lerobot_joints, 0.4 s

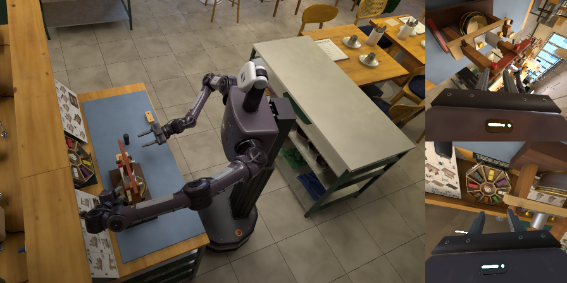R joints 12 55 -61 116 36 -16 21, 535 -137 179, 94 32 -12, -34 88 -32, 49. L joints 103 33 -136 37 9 105 6, 618 259 350, -31 -77 -56, 16 -62 77, 30. Torso joints 738. Base. Camera 481 858 1490, -20 -58 -79, -98 15 13
{"right_j1.pos": 11.9, "right_j2.pos": 54.9, "right_j3.pos": -60.9, "right_j4.pos": 115.9, "right_j5.pos": 36.4, "right_j6.pos": -16.5, "right_j7.pos": 20.9, "right_grip.pos": 45, "left_j1.pos": 103.4, "left_j2.pos": 33.5, "left_j3.pos": -135.5, "left_j4.pos": 37.1, "left_j5.pos": 9.1, "left_j6.pos": 104.5, "left_j7.pos": 5.7, "left_grip.pos": 27, "t1.pos": 738.3, "forward.pos": 0.0, "left.pos": 0.0, "turn_left.pos": 0.0}

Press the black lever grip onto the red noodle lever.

{"right_j1.pos": 9.1, "right_j2.pos": 54.6, "right_j3.pos": -53.6, "right_j4.pos": 111.7, "right_j5.pos": 34.1, "right_j6.pos": -32.6, "right_j7.pos": 40.5, "right_grip.pos": 45, "left_j1.pos": 103.3, "left_j2.pos": 33.4, "left_j3.pos": -135.5, "left_j4.pos": 37.0, "left_j5.pos": 9.1, "left_j6.pos": 104.5, "left_j7.pos": 5.7, "left_grip.pos": 27, "t1.pos": 738.4, "forward.pos": -0.1, "left.pos": 0.0, "turn_left.pos": 0.0}
